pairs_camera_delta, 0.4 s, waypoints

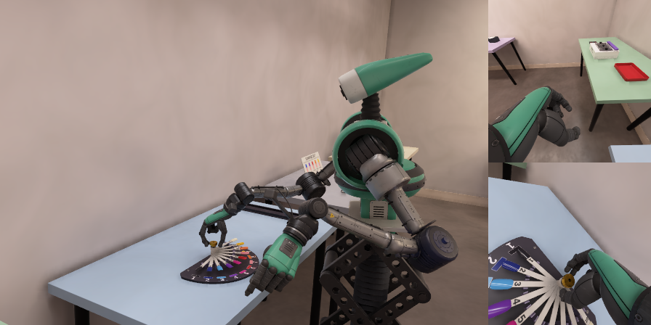R -112 294 1535, -3 98 20, -98 -7 19, 34, tips 15 22 124, 24 71 125, 6 71 125, -10 40 64, -21 39 59. L 17 274 941, -56 78 30, 22 -21 95, 21, tips 15 -22 124, 15 -72 125, 7 -44 74, -9 -40 66, -21 -39 60. Base. Camera 677, 4 -98 -20

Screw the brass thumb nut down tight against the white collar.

R: position x=+1 y=+0 z=+1 rotation rx=+1.5 ry=-51.1 rz=-11.2 grip=-4 thumb thumb_x=+0 thumb_y=+3 thumb_z=+0 index index_x=+0 index_y=-3 index_z=+0 middle middle_x=+0 middle_y=-4 middle_z=+0 ring ring_x=+0 ring_y=+0 ring_z=+1 little little_x=+0 little_y=+0 little_z=+1 | L: position x=+0 y=-1 z=+0 rotation rx=-0.1 ry=+0.0 rz=+0.0 grip=+1 thumb thumb_x=+0 thumb_y=+0 thumb_z=+0 middle middle_x=+0 middle_y=+0 middle_z=+0 ring ring_x=+0 ring_y=+0 ring_z=+0 little little_x=+0 little_y=+0 little_z=+0 | base forward=+0 left=+0 turn_left=+0.0
